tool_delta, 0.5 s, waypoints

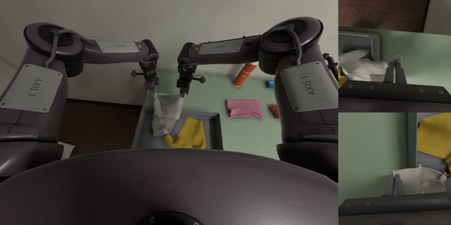R 87 578 429, -1 100 -4, -12 -4 -99, 3. L -102 578 453, 0 100 -3, 12 3 99, 5. Base. Head 0 62. Camera 724, 0 89 46, 100 0 0

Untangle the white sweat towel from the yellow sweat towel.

R502490508500500500497 L501510509501501500496 B500500500
